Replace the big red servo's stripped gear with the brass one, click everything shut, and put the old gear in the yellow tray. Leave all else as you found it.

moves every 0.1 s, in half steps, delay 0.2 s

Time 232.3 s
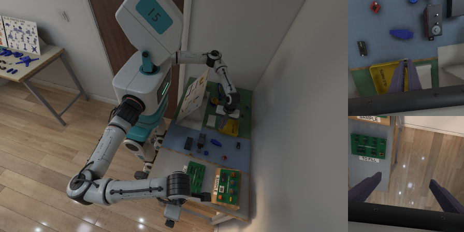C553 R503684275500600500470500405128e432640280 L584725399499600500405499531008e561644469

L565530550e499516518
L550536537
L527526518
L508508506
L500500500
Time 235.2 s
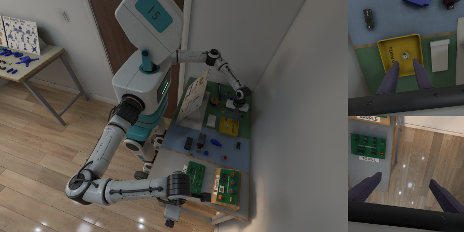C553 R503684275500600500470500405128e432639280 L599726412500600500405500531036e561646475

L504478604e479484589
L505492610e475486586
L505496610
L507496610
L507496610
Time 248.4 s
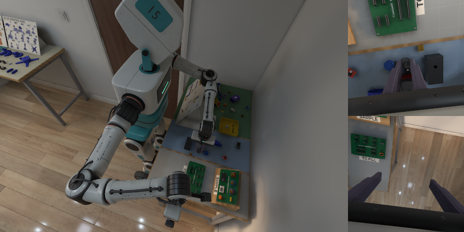C553 R503684275500600500470500405128e432639280 L543741361500600500405500531021e551653433

hold
hold
L500500500500500500479
hold
hold
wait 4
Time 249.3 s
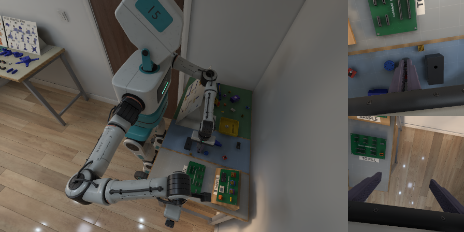C553 R503684275500600500470500405128e432639280 L543741361500600500405500531007e551653433

hold
L502460506e509470510
L505420514e515444517
L510402531
L515408551
L522422567
L522440569
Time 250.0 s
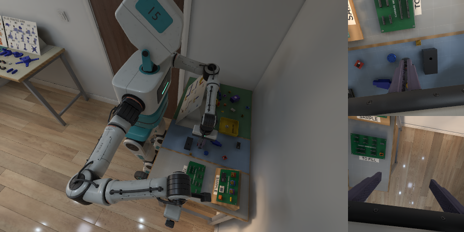C553 R503684275500600500470500405128e432639280 L545725366501600500405501531006e556642441

L513466545
hold
hold
hold
L502542500
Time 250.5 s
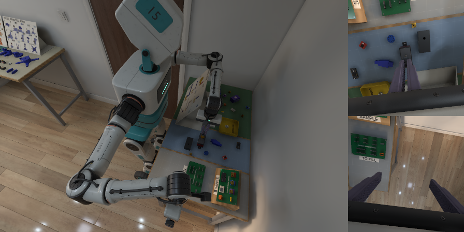C553 R503684275500600500470500405128e432639280 L548714377500600500405500531006e558637451

L502574498e500534492
L500560498
L500522498
L498506500
L500506502
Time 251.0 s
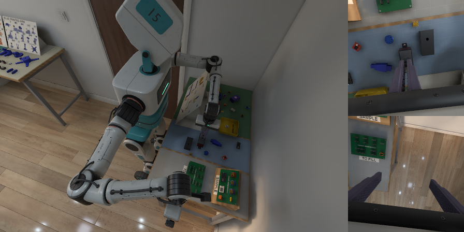C553 R503684275500600500470500405128e432640280 L549725377500600501405500531006e558642450

L500504500
hold
L500500500
hold
L500502500
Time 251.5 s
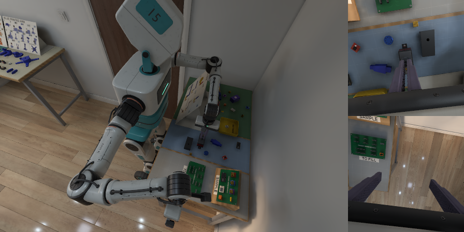C553 R503684275500600500470500405128e432640280 L548726377500600500405500531006e558643450

L500514500
L500526500
L500520500
hold
hold
L500502500500500500515
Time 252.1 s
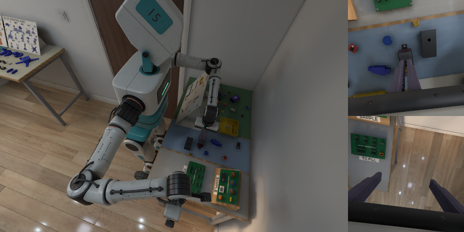C553 R503684275500600500470500405128e432640280 L548730377500600500405500531006e558645449

hold
hold
hold
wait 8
L488472499500500500535
L470450496
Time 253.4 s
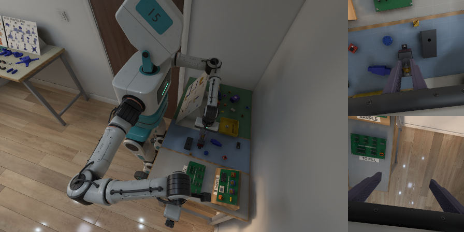C553 R503684275500600500470500405128e432640280 L548730377500600500405500531021e558645449

L438476494
L413518491e490504469
L417548493e488518463
L440554494
L468536498
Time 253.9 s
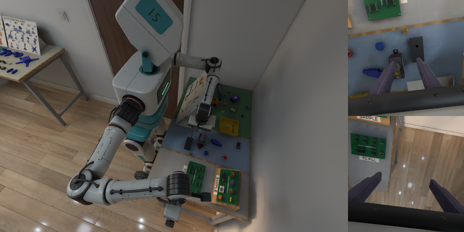C553 R503684275500600500470500405128e432640280 L536726376500600500405500531056e557643446

L488512499
L498502500
hold
L500504500
L500522500500502500500
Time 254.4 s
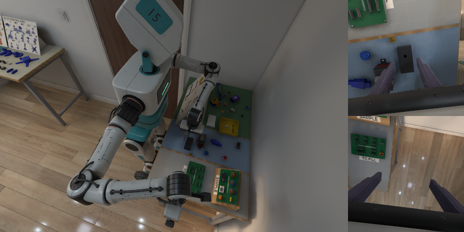C553 R503684275500600500470500405128e432640280 L528734375500600500405500531056e556647442

L498540500
L498546500
L500542500
L502524500
hold
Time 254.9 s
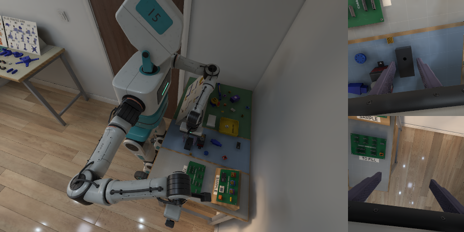C553 R503684275500600500470500405128e432640280 L527741375500600501405500532056e555651441

hold
L500500500500500500460
L500500500500500500460
L500500500500500500460
hold
L500500500500500500460
L500500500500500500490
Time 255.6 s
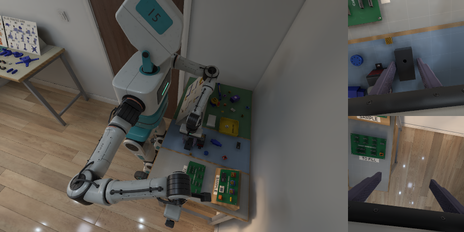C553 R503684275500600500470500405128e432640280 L527744375500600500405500532053e555653441

L500500500500500500490
L500500500500500500490
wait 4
L500466500
L504432500e507458510
L518418505e511450519
L537422510e512456531
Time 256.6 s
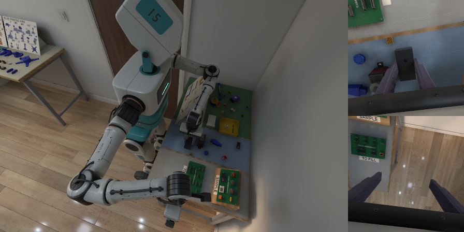C553 R503684275500600500470500405128e432640280 L528737375500600500405500532041e556648442

L559438515e512466537
L575456518500498500500e513478543
L579472519e510484539
L573484520
L545494511
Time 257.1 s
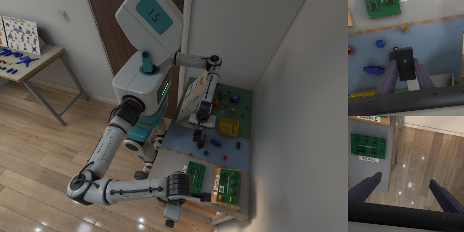C553 R503684275500600500470500405128e432640280 L542722378500600500405500531041e558641449

L514498503500500500500
hold
hold
L500534500
L500562500
L500550500
